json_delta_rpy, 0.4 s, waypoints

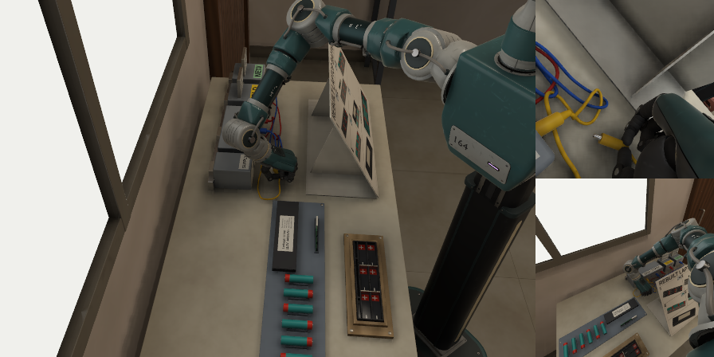R 243 -414 9, -1 1 -100, -95 32 1, 0, tips 17 37 105, 20 53 107, 6 44 67, -10 40 59, -21 40 54. Base. Camera 826 384 1012, -39 -58 -71, -83 56 1

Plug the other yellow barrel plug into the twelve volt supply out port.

{"arm": {"position": {"x": 0.1, "y": -0.5, "z": 17.5}, "thumb": {"thumb_x": 1.0, "thumb_y": 7.3, "thumb_z": -2.6}, "index": {"index_x": 0.0, "index_y": -6.0, "index_z": -3.0}, "middle": {"middle_x": 0.0, "middle_y": 1.0, "middle_z": -3.9}, "ring": {"ring_x": 0.0, "ring_y": 1.5, "ring_z": -2.8}, "little": {"little_x": 0.0, "little_y": 1.0, "little_z": -2.0}}, "base": {"forward": 0.1, "left": -0.1, "turn_left": 0.0}}
